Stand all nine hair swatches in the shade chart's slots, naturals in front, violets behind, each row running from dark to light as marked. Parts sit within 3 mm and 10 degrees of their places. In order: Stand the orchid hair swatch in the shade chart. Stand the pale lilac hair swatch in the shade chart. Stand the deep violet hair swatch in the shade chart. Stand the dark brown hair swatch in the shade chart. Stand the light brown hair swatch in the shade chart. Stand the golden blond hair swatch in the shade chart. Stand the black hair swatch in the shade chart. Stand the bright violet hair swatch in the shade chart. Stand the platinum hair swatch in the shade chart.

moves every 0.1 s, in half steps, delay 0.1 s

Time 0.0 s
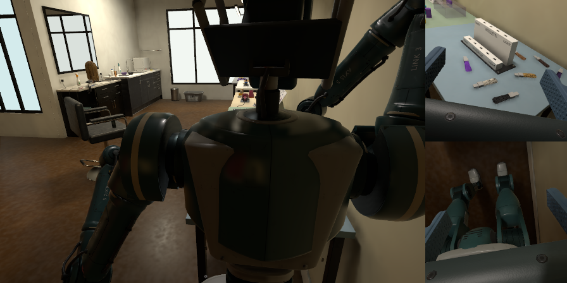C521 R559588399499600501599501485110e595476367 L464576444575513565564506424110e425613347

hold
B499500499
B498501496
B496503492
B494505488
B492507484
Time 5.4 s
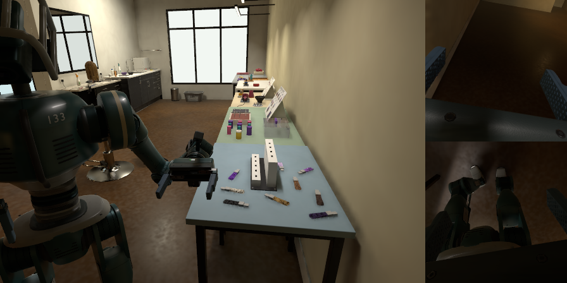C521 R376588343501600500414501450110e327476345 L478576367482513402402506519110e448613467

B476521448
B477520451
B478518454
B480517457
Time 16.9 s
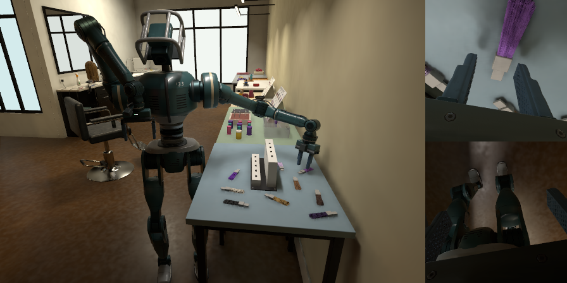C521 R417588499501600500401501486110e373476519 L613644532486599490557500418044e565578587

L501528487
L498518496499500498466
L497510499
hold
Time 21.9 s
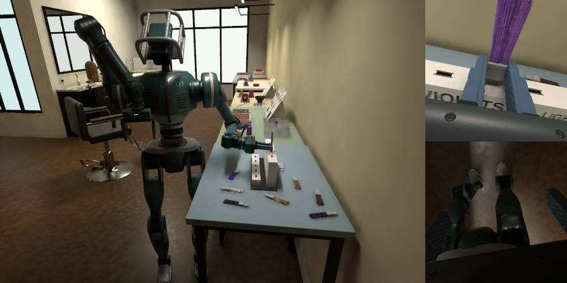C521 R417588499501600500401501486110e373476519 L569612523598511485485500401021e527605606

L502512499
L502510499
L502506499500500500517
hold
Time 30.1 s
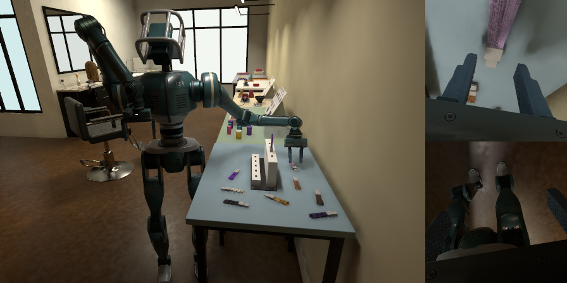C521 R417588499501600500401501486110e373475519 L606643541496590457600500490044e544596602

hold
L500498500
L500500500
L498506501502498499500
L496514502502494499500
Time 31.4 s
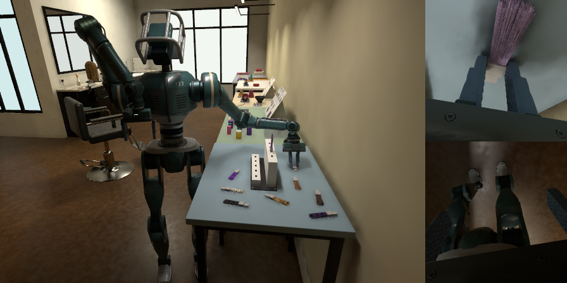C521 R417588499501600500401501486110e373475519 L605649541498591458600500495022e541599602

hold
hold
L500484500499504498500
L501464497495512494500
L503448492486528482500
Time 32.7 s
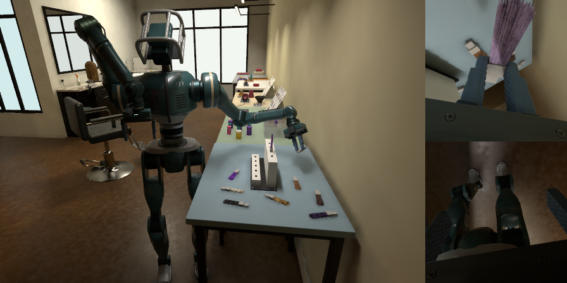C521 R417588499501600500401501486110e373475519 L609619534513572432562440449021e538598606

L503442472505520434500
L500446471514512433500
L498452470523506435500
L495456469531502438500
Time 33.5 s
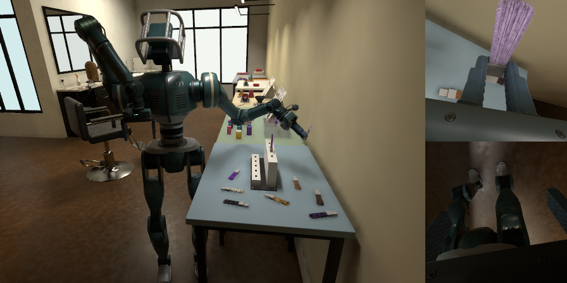C521 R417588499501600500401501486110e373476519 L607597521565557449485444419021e537596608

L473470470551486453500e573466456
L466472469551486457500
L454474466547486463500
L429482459530490478500
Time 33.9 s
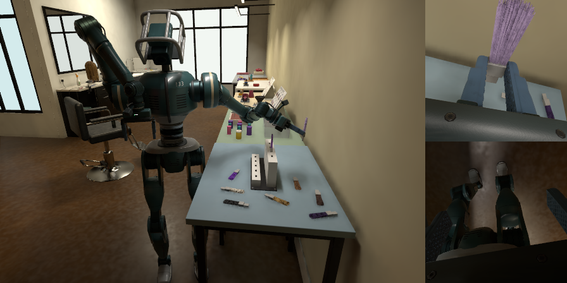C521 R417588499501600500401501486110e373476519 L601590514587544476480485403021e552589599

L415490457
L431500474502498499500
L455508492e504508465
L463512497e476552480
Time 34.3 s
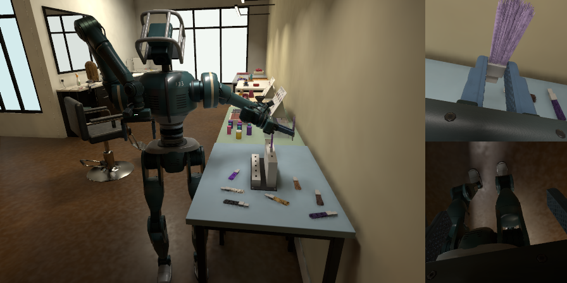C521 R417588499501600500401501486110e373476519 L585587506592536486485500401021e565581581

L462512498e435608481
L443526506e407624487
L423546515e402604500
L434556519500500500500e411574520
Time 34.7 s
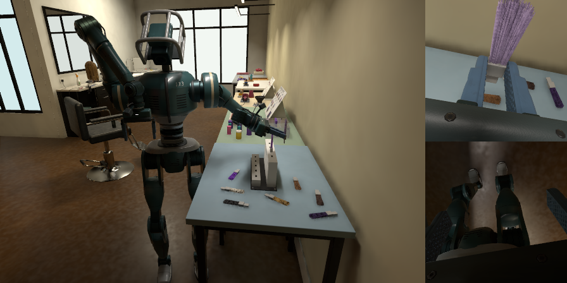C521 R417588499501600500401501486110e373476519 L575591506592537486485500401021e553600577

L459556516e419550534
L481546511e442528533
L495532504e466514522
L500516500e483506512
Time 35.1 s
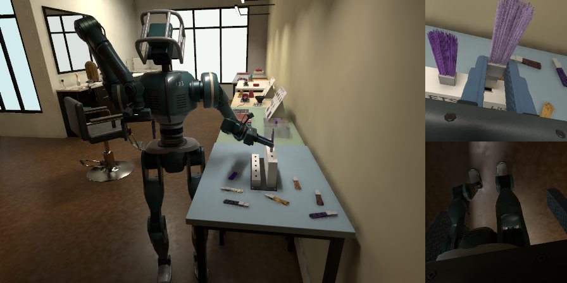C521 R417588499501600500401501486110e373476519 L565603509592537486484501401021e536612583

Le495502502
hold
hold
L503506501e492504506
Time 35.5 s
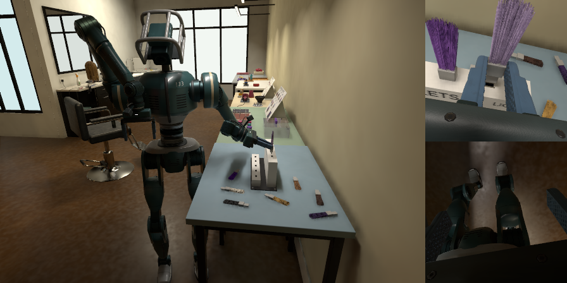C521 R417588499501600500401501486110e373476519 L565605509592537486484501401021e534612584

L505512502498500501500e483508510
L505514502e478508510
L503514501e477508508
L504516498e479506507
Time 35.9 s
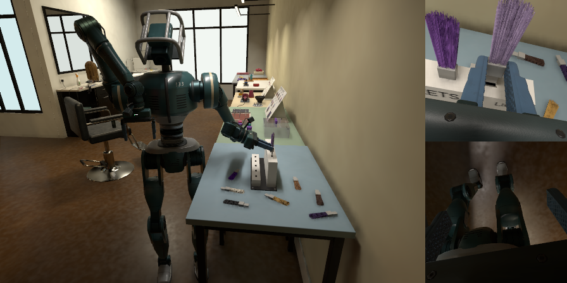C521 R417588499501600500401501486110e373476519 L566607510592538486485500401021e531614586

L507518497e479506507
L505516498e478506505
L504518500e479506507
Le487504506
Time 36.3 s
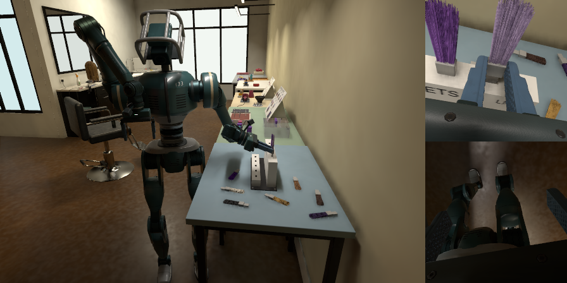C521 R417588499501600499401501486110e373476519 L566610510592538486484500401021e526615587

L505504498
hold
hold
hold
L504506498
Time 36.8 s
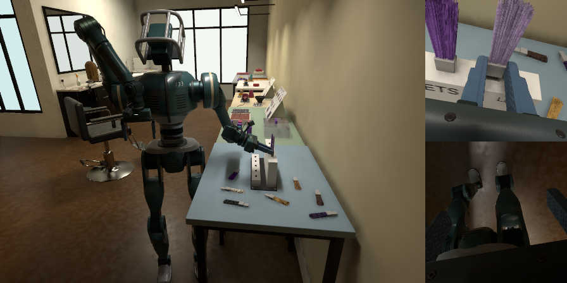C521 R417588499501600500401501486110e373476519 L566611509591538486484500401021e524616587

L502510499
L502512499
L502512499
L502510499
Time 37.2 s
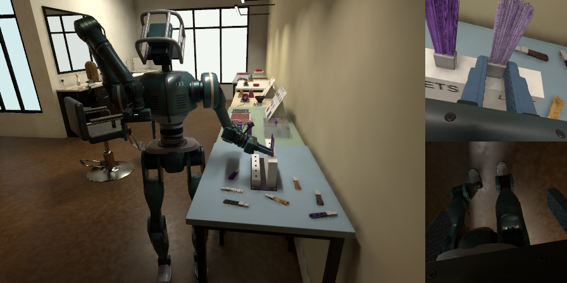C521 R417588499501600500401501486110e373476519 L566613510591538486484500401021e523616588

L502508499501500502517
hold
L502502499498500501500
hold
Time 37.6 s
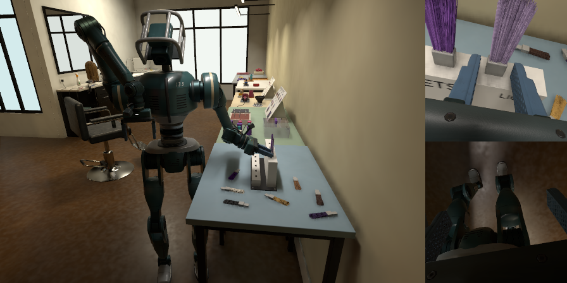C521 R417588499501600500401501486110e373476519 L566615509591538486484500401038e523616589

hold
hold
L486492502
L469482499500500500506
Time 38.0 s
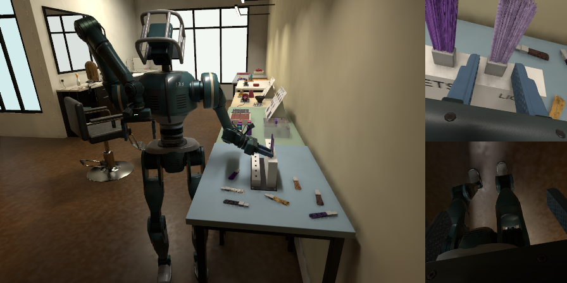C521 R417588499501600500401501486110e373476519 L566614510591538485484500401038e523616589

L450476481500504500500e457524467
L443476460501510502500e466524454
L468482438499530503500e516502471
L504488421500548504500e555482500
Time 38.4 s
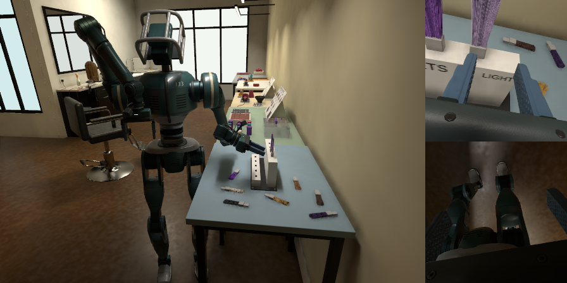C521 R417588499501600500401501486110e373476519 L555609503590539479478499403044e518620582

L524480421502556505500
L528464426505558506500
L530450434510558507500
L531442442511554506500
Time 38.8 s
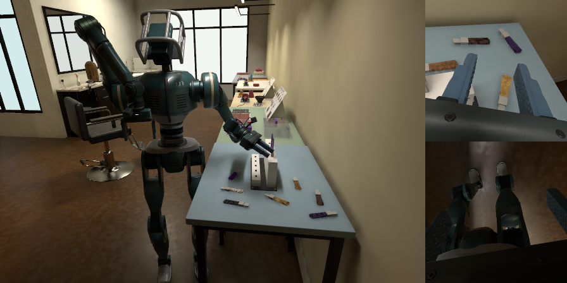C521 R417588499501600500401501486110e373476519 L560603487572544446440500420044e532614582

L530440456515548509500
L530440469516542510500
L525450487515534513500e554450489
L519464503515524513500e536464493
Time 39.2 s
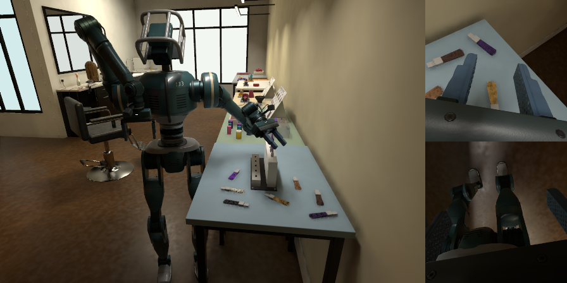C521 R417588499501600500401501486110e373476519 L567590478547555431417502445044e551601579

L511476510510514508500
L507486510504506505500
hold
L501500502
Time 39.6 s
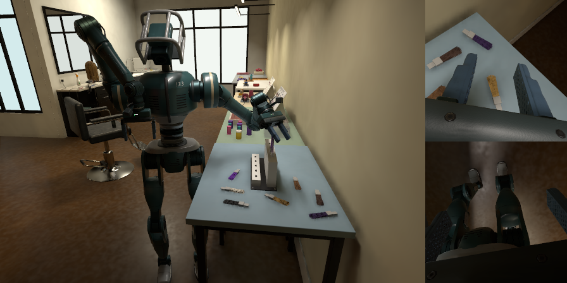C521 R417588499501600500401501486110e373476519 L569586480537562430412500453044e557595579

L501500502500500500500
hold
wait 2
B501499503
B501498508
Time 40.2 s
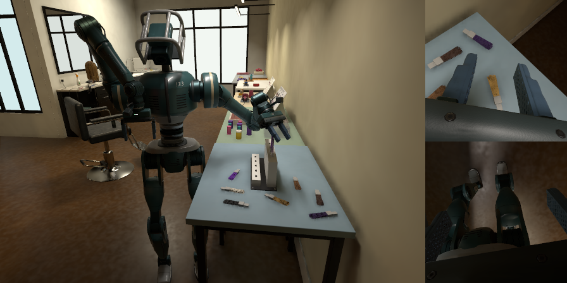C521 R417588499501600500401501486110e373476519 L570586480537562430412500453044e556595579

B500497514
B500496521
L500500500 B501494527
B502493532
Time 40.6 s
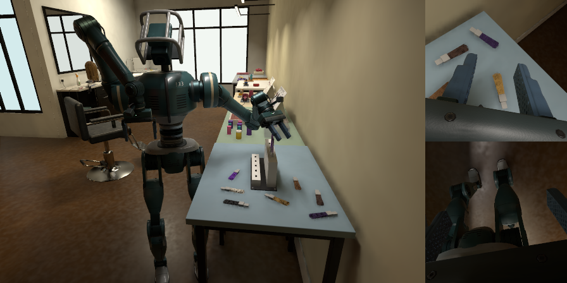C521 R419588498501600500402501482110e374476516 L572586485540562432414500449044e555595583

B502492537
B502491542
B502490547
B502489552
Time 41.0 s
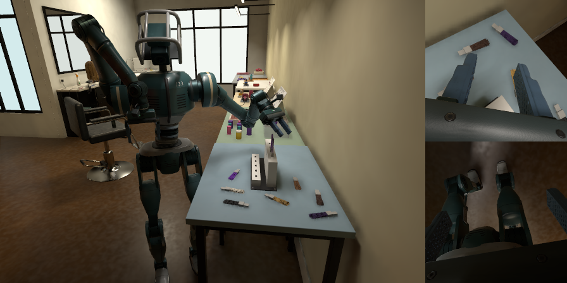C521 R424588494501600500404501471110e377476508 L577586499547562437420500440044e549595595

B503488557
B503487561
B503487564
B503486568
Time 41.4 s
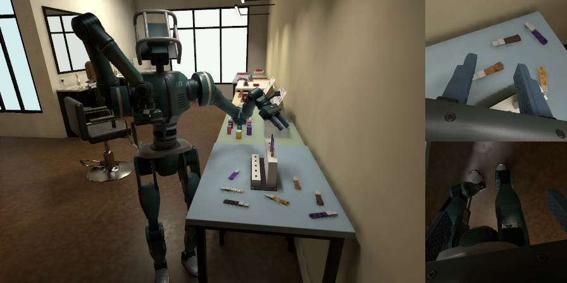C521 R432588491501600500411501454110e383476496 L582586522557562446432500427044e538595612

B504485572
B504484575
B504484577
B504484579
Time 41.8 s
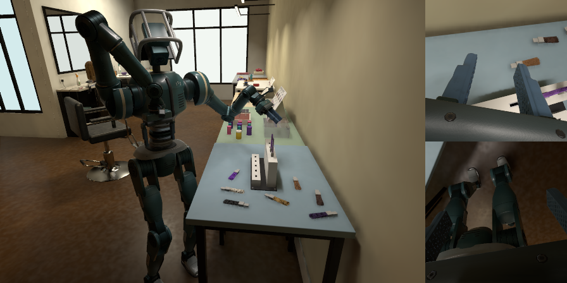C521 R443588488501600500423501436110e394476482 L582586552568562460449500414044e519595629

B504483580
B504483582
B504483583
B505483583
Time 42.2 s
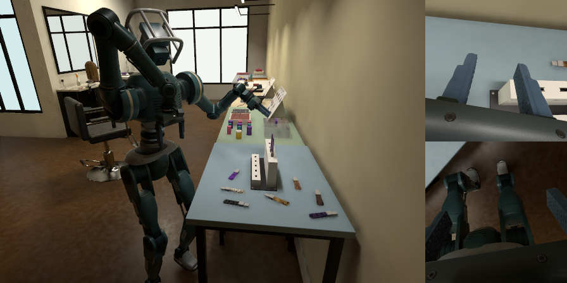C521 R455588489501600500442501419110e410476471 L575586585576562478472500404044e495595644

B505482583
B504483583
B504483582
B504483581
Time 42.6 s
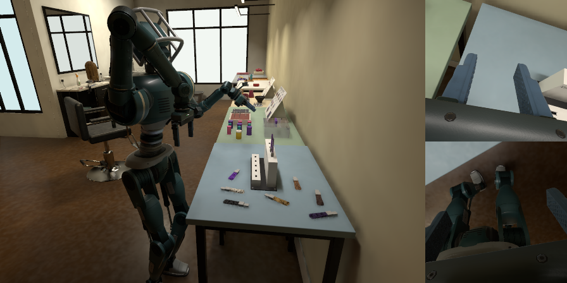C521 R468588492501600501464501407110e429476463 L559586616579562498498500400044e466595653

B504483579
B504484577
B504485574
B504485571
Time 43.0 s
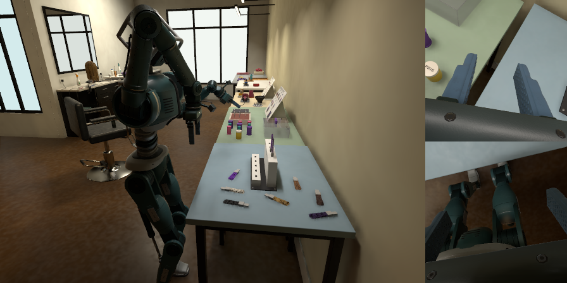C521 R479588498501600501488501401110e448476461 L536586641577562518523500403044e437595653

B503486569
B503486565
B503487561
B503488557
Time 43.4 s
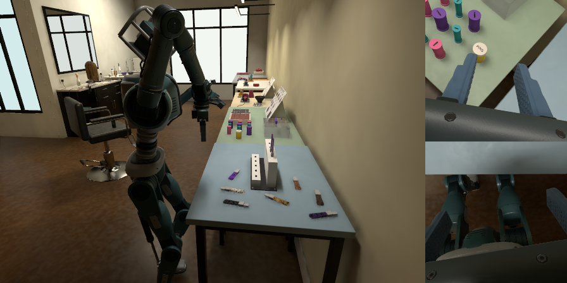C521 R487588506500600501510501400110e465476462 L513586657571562534543500410044e413595648

B502489552
B502490547
B502491542
B502492538
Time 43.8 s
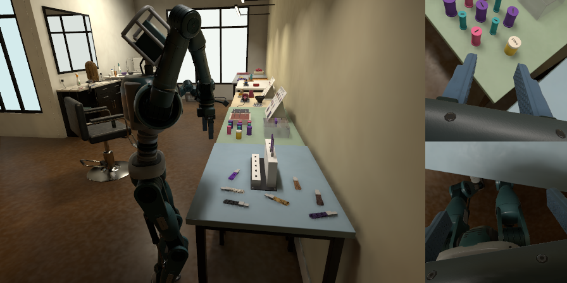C521 R492588513500600501526501403110e477476466 L492586666565562545557500418044e396595641

B501494532
B501495526
B501496520
B501497515
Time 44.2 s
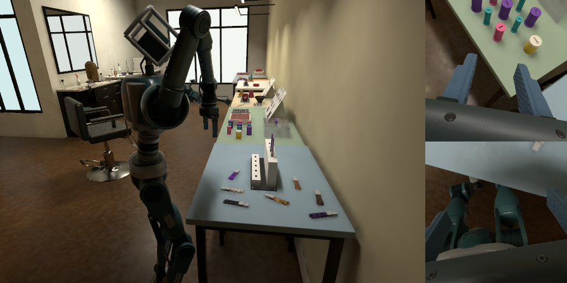C521 R494588517500600501536501407110e484476469 L479586670560562551565500424044e385595635

B500498509
hold
hold
hold
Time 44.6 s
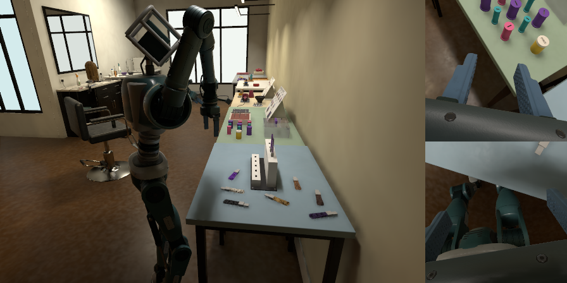C521 R495588519500600501539501408110e486476471 L475586671558562553568500426044e383595633

R499500503501500502460
R492500517506504504460e517508494
R483500536512508508460e535518491
R474496564521518517460e557532485
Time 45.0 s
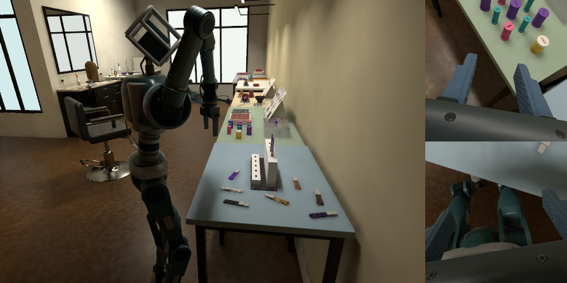C521 R494588520499600503537503407096e488476470 L475586671558562553568500426044e383595633

R465490588529526526460e574544484
R465482597532534532466e574550484
R469472597533540534500e555544491
R481462594532544536500e539534494
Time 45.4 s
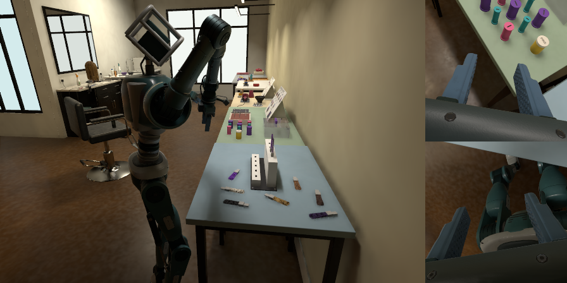C521 R487586538484596524517526405060e502485467 L475586671558562553568500426044e383595633

R492456589529548540500
R505452583527550541500
R515448577525550541500
R526446567523550542500
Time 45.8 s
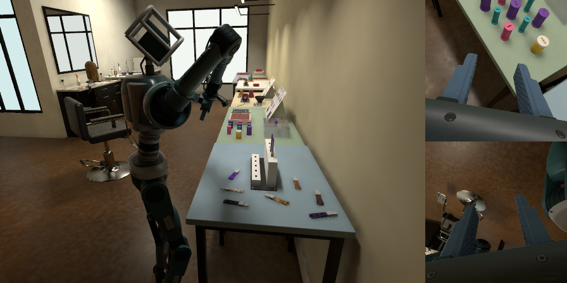C521 R485576557471581552473545415044e510492466 L475586671558562553568500426044e383595633

R536446561521550541500
R546446554517550543500
R554448548516550545500
R564450539518550545500
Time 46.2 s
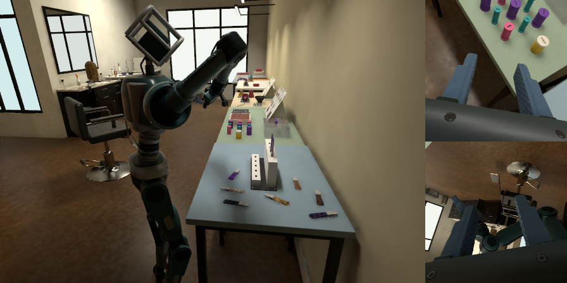C521 R493564571472562574430539441044e514497464 L475586671558562553568500426044e383595633

R570454530516548545500
R576460523514546546500
R580464517514546546500
R586466510514546546500
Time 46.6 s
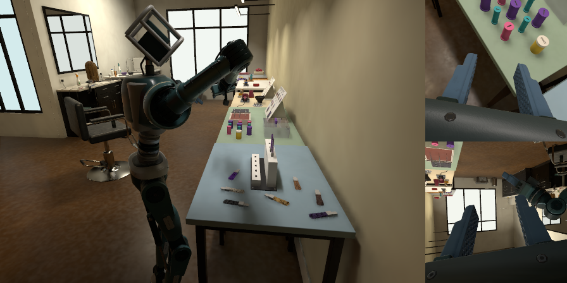C521 R508554578484544588404514475044e518503459 L475586671558562553568500426044e383595633

R589472502514546546500
R590478495514544546500
R592482489514544546500
R593488482514542546500
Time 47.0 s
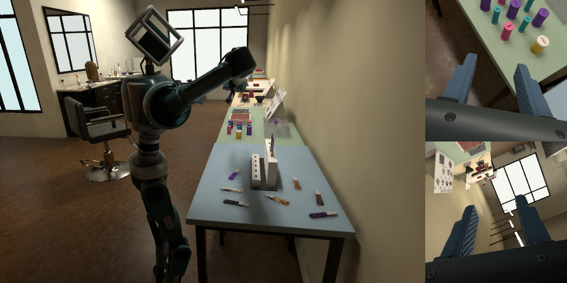C521 R528547578502531595403478509044e520509455 L475586671558562553568500426044e383595633

R592494476515542548500
R592498470515542548500
R592504465516540545500e505528478
R588510461516540545500e507532477
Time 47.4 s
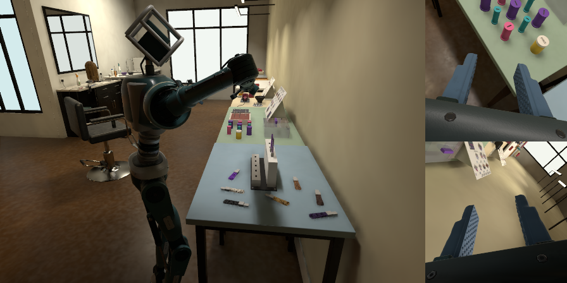C521 R549546573523525594425442533044e522513451 L475586671558562553568500426044e383595633

R588514456516540545500
R585518451518540545500
R579526447518538545500
R576534444518538545500
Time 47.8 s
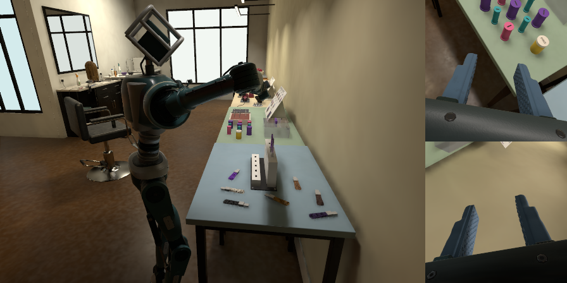C521 R569549563542524588463417541044e523520446 L475586671558562553568500426044e383595633

R574540440520538544500
R571546438519538542500
R567552435518538540500
R560556434520538539500
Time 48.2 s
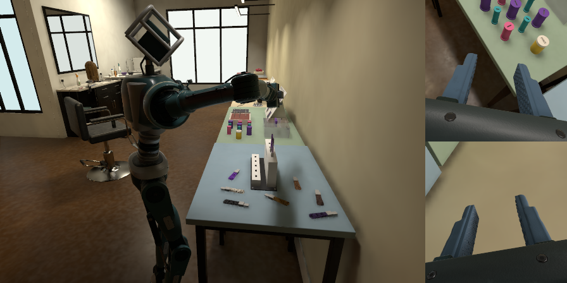C521 R585558550557529577505405532044e523527441 L475586671558562553568500426044e383595633

R556562433522538538500
R552566431521536537500
R549568428518536536500
R544570428520536535500
